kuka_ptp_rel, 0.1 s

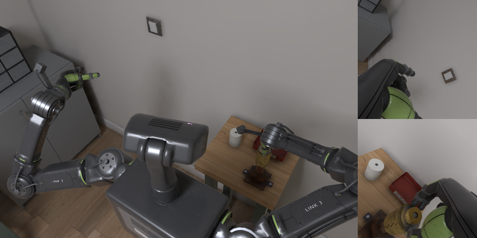R joints 127 38 -125 122 70 -53 78, 460 -111 226, 0 0 -100, 97 23 0, 37, tips 15 21 125, 24 73 126, 7 72 125, -10 40 66, -21 39 60. L joints 114 130 -46 135 -89 80 -58, 230 485 506, 96 -23 -18, -18 -95 27, 72, tips 15 12 123, 15 -105 124, 6 -43 74, -10 -40 66, -21 -39 60. Torso joints 443. Base. Camera -241 -273 1146, 52 42 -74, 57 -82 -7

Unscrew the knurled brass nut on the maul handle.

R: PTP_REL {A1 -0.65, A2 -4.24, A3 1.13, A4 -1.61, A5 2.32, A6 -7.83, A7 11.77}
R: GRIP(36.6)
L: GRIP(72.0)
